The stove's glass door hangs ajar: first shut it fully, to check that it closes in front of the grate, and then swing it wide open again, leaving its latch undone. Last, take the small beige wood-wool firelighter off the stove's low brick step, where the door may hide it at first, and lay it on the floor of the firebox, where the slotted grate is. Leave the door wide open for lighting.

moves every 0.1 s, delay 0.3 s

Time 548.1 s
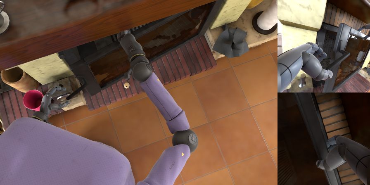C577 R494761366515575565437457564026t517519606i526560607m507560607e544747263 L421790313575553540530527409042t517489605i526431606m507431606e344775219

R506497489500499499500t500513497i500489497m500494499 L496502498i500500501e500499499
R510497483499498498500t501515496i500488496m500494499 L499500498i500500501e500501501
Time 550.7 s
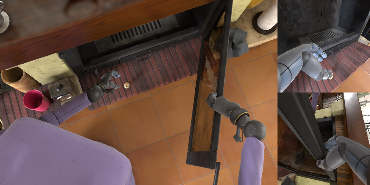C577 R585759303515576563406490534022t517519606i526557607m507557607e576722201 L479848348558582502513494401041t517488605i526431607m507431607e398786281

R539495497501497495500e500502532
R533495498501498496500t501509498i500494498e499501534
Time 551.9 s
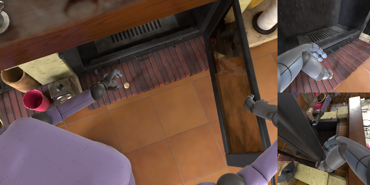C577 R615758302516573567403500523037t517512606i526564607m507564607e574722225 L479850349557582501513492401041t517488605i526431607m507431607e400784283

R497499499
R496498499 L499498500
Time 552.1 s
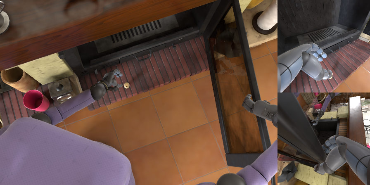C577 R615758302516573567403500523056t517503605i526575607m507575607e574722225 L479850349557582501513492401041t517488605i526431607m507431607e400784283

Rt500501500
hold
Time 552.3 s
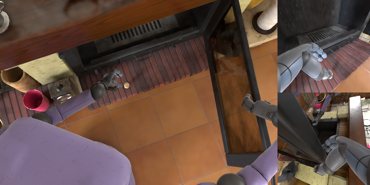C577 R615758302516573567403500524055t517504605i526575606m507575606e574723225 L479850349557582501513492401041t517488605i526431607m507431607e400784283

hold
R498494499
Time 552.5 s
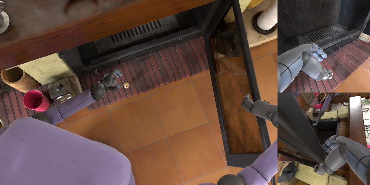C577 R615758301516573567403500524055t517505605i526575606m507575606e574723224 L479850349557582501513492401041t517488605i526431607m507431607e400784283

R498489499
R497481499
R497474499
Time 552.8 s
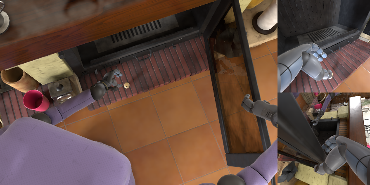C577 R615758302516573567403500524054t517505605i526575606m507575606e574722224 L479850349557582501513492401041t517488605i526431607m507431607e400784283

R498470499
R498472499
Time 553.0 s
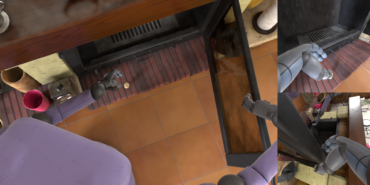C577 R615754302516573567403500524054t517505605i526575606m507575606e574721224 L479850349557582501513492401041t517488605i526431607m507431607e400784283

R498479499
R498486499
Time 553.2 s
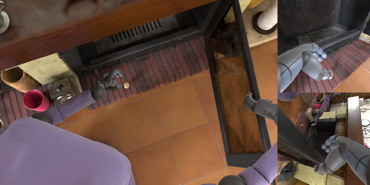C577 R615750302516573567403500524054t517505605i526575606m507575606e574719224 L479850349557582501513492401041t517488605i526431607m507431607e400784283

R498492499
hold
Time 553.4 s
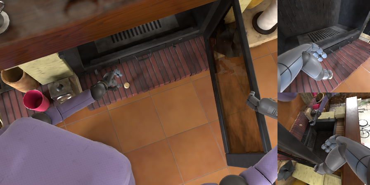C577 R615744302516573567403500524054t517505605i526575606m507575606e574717225 L479850349557582501513492401041t517488605i526431607m507431607e400784283

hold
hold
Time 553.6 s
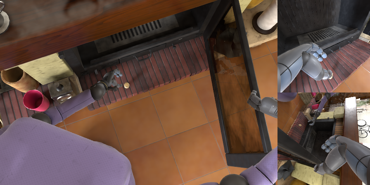C577 R615742302516573567403500524054t517505605i526575606m507575606e574716225 L479850349557582501513492401041t517488605i526431607m507431607e400784283

L499500500e500500505
R498497499 L499503499e498503508
Re502503501 L498507500e497507509
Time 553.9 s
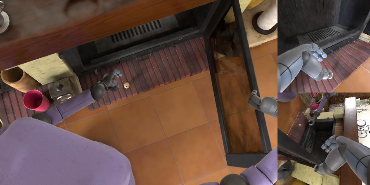C577 R615742302516573567403500524054t517505605i526575606m507575606e574716225 L479850349557582501513492401041t517488605i526431607m507431607e400784283

Re503505500 L498509500e496510510
R498497498e502507501 L499512499e499510508
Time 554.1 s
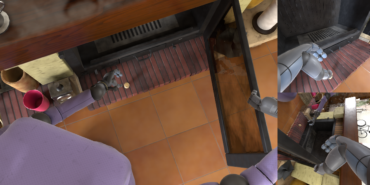C577 R615742302516573567403500524054t517505605i526575606m507575606e575717225 L479850349557582501513492401041t517488605i526431607m507431607e399785285

R497496498501499500500e504513501 L499514499e497520506
Re505516502 L499517499499500501500e495526504
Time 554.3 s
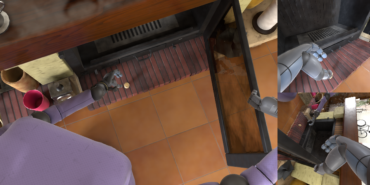C577 R615742302516573566403500524054t517505605i526575606m507575606e575717224 L479853349557582501513492401041t517488605i526431607m507431607e398787286

R498496499e505515502 L500516500e497525504
Re504515503 L499517500e497524504
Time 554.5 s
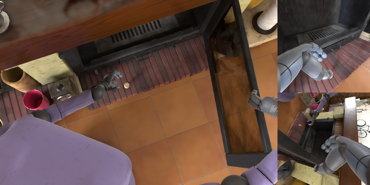C577 R615742301516573567403500523054t517505605i526575606m507575606e576720224 L479857348557582501513492401041t517488605i526431607m507431607e398791287

Re504515504 L499518500e499525503
Re504515506 L500519499e499525503
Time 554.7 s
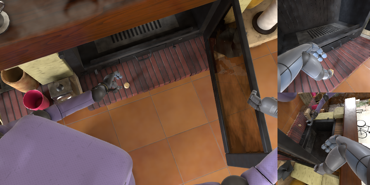C577 R615742302516573567403500523054t517505605i526575606m507575606e577723223 L479860348556583500513491401041t517488605i526431607m507431607e396797288

R498498499e504516507 L500519499e498525503
Re503516507 L499517500e498524503
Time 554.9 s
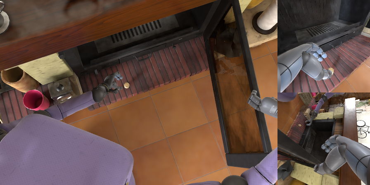C577 R615742301516572567403500523054t517505605i526575606m507575606e578727224 L479865349556583500513491401041t517488605i526431607m507431607e396802288

R498498499e503514507 L499516500e499522503
Re503513508 L499515500e499520503
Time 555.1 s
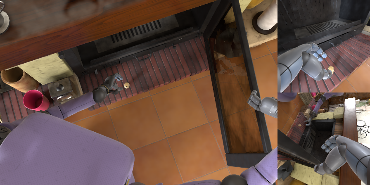C577 R615742302516572567403500523054t517505605i526575606m507575606e579730224 L479869348556583500513491401041t517488605i526431607m507431607e395808289

Re502512508 L499513500e500518503
R499499499e502510508 L500511500e500515502
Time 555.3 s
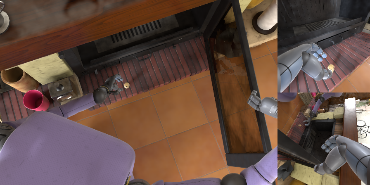C577 R615742302516572567403500523054t517505605i526575606m507575606e580733225 L479873348556583500513491401041t517488605i526431607m507431607e394813289

Re501507507 L500508500501500499500e501511502
Re501505506 L500505500e501508502
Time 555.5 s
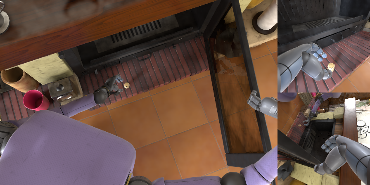C577 R615742302516572567403500523054t517505605i526575606m507575606e581736226 L479877349556583500513491401041t517488605i526431607m507431607e393817290

R498499500 L500502499e501505502
R498500500
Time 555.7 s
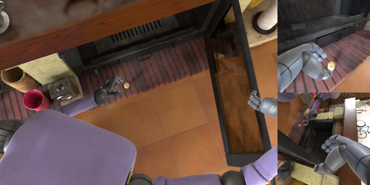C577 R615742301516572567403500523054t517505605i526575606m507575606e581738227 L479880349556583500513491401041t517488605i526431607m507431607e393820290

L499499500
hold
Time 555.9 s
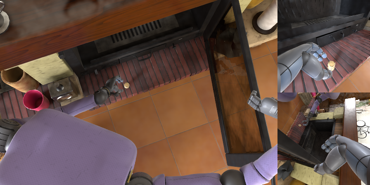C577 R615742301516572567403500523054t517505605i526575606m507575606e581739227 L479881349557582501513492401041t517488605i526431607m507431607e393822290

L499499500
hold
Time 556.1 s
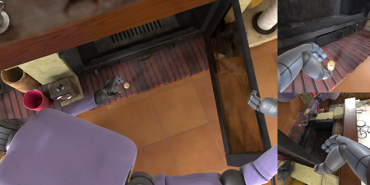C577 R615742302516572567403500523054t517505605i526575606m507575606e581739227 L479881349557582501513492401041t517488605i526431607m507431607e393822290

Lt500502500i500498500m500498500
L499500498500498500500
L499501496500496499500
L500502492501493498500
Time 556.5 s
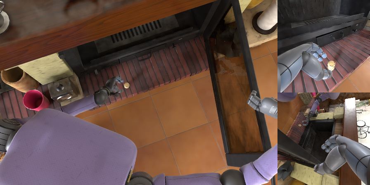C577 R615742302516572567403500523054t517505605i526575606m507575606e581739227 L479881349557582501513492401041t517488605i526431607m507431607e393822290

L501505492501491497500t500501500
L504513497501491497500e517498496
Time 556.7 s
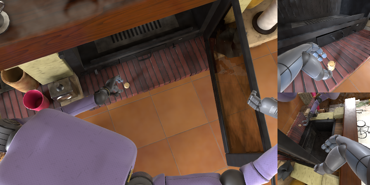C577 R615742302516572567403500523054t517505605i526575606m507575606e581739227 L479881348557582502515492401044t517489605i526430607m507430607e393822289

L507518504501493498500e523494510
L509519509500497499500e525490518
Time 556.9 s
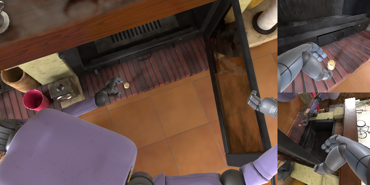C577 R615742302516572567403500523054t517505605i526575606m507575606e581739227 L479882347558581506521492402045t517490605i526430607m507430607e395823285

L509518510e526487521
L507515510e527486520
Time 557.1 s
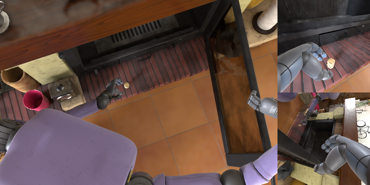C577 R615742302516572567403500523054t517505605i526575606m507575606e581739227 L481887347559580511528493404045t517490605i526430607m507430607e400821286

L506512509t500494500i500505500m500505500e529484517
L504510507e531483514
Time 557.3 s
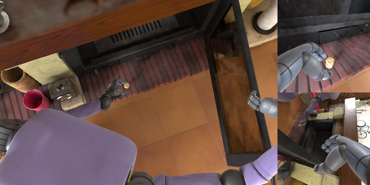C577 R615742302516572567403500523054t517505605i526575606m507575606e581739227 L483890349560579511528492404045t517490605i526430607m507430607e405819291

L502506505i500505500m500505500e528484510
L500502502t500496500i500505500m500505500e517490505
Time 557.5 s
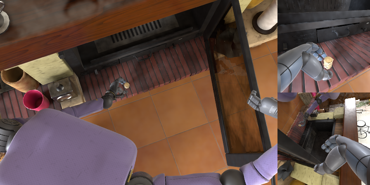C577 R615742302516572567403500523054t517505605i526575606m507575606e581739227 L484894351560579511528492404045t517490605i526430607m507430607e411816294

Lt500497500i500505500m500505500
Lt500497500i500505500m500505500
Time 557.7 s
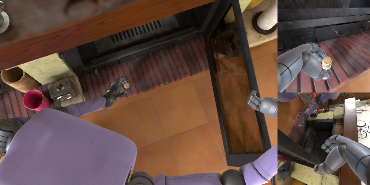C577 R615742302516572567403500523054t517505605i526575606m507575606e581739227 L486896353560579511528492404037t517486605i526433607m507433607e417813296

Lt500497500i500505500m500505500
Lt500496500i500505500m500505500
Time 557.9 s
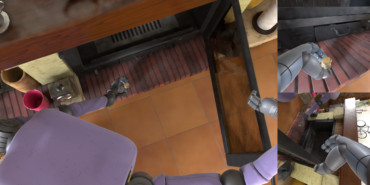C577 R615742302516572567403500523054t517505605i526575606m507575606e581739227 L486897354560579512528493404033t517484605i526436607m507436607e418812297

Li500505500m500505500
Lt500501500i500505500m500505500
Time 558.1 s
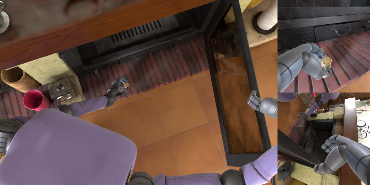C577 R615742302516572567403500523054t517505605i526575606m507575606e581739227 L486897354560579512528493404028t517482605i526439607m507439607e418812297

Lt500498499i500502499m500501499
Lt500493499i500504498m500502499
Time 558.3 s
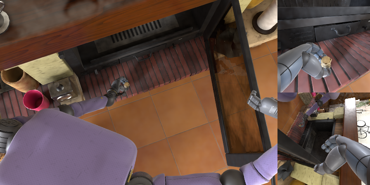C577 R615742302516572567403500523054t517505605i526575606m507575606e581739227 L486897354560579512528493404024t517481606i526441607m507441607e418812297

Lt501487497i500506497m500502498
L498497498t501487498i500508498m500504499
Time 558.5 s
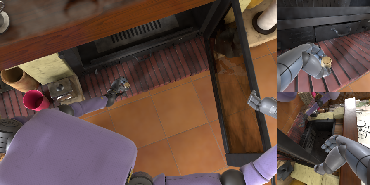C577 R615742302516572567403500523054t517505605i526575606m507575606e581739227 L486897354560579512528493404024t517482605i526442607m507442607e418812297

L499493497i500508498
L499486497t501490498i500507498
L500476496500499500500t500493499i500506498m500503499e473510501
